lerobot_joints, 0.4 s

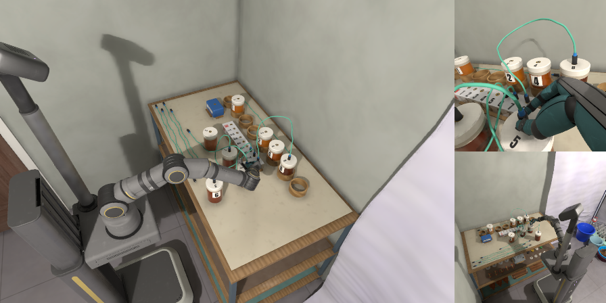R joints 8 60 -9 62 78 59 -41, 652 49 154, -12 79 -60, 99 9 -8, 2, tips 12 28 105, 14 48 105, 5 38 53. Torso joints 566. Base. Camera 178 -707 1187, 30 61 -73, 90 -43 0
{"j1.pos": 8.0, "j2.pos": 59.8, "j3.pos": -8.8, "j4.pos": 62.4, "j5.pos": 78.1, "j6.pos": 59.3, "j7.pos": -40.9, "grip.pos": 3, "thumb_x.pos": 12.3, "thumb_y.pos": 28.3, "thumb_z.pos": 104.7, "index_x.pos": 13.9, "index_y.pos": 48.2, "index_z.pos": 105.1, "middle_x.pos": 5.5, "middle_y.pos": 37.7, "middle_z.pos": 52.8, "t1.pos": 565.6, "forward.pos": 0.0, "left.pos": 0.0, "turn_left.pos": 0.0}

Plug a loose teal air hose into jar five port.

{"j1.pos": 8.4, "j2.pos": 59.6, "j3.pos": -8.1, "j4.pos": 64.0, "j5.pos": 79.3, "j6.pos": 58.4, "j7.pos": -43.8, "grip.pos": 0, "thumb_x.pos": 16.2, "thumb_y.pos": 61.4, "thumb_z.pos": 87.7, "index_x.pos": 20.0, "index_y.pos": 17.1, "index_z.pos": 86.1, "middle_x.pos": 5.5, "middle_y.pos": 37.7, "middle_z.pos": 52.9, "t1.pos": 565.4, "forward.pos": -0.2, "left.pos": 0.0, "turn_left.pos": 0.0}
